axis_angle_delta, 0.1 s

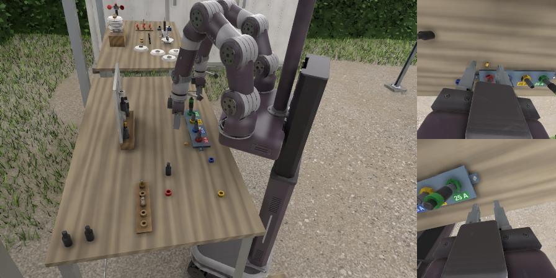R 399 -298 82, 0 1 -100, 47 -89 -1, 34. L 352 69 132, 7 2 -100, 41 -91 1, 47. Base. Camera -107 1007 815, 25 -77 -59, -93 -36 8

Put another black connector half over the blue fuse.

right position: 0.0 0.0 0.0; rotation: -0.99 0.12 0.06 0.1
left position: 1.3 5.5 -0.3; rotation: 0.70 -0.71 0.00 1.6
base: 0.0 0.0 0.0
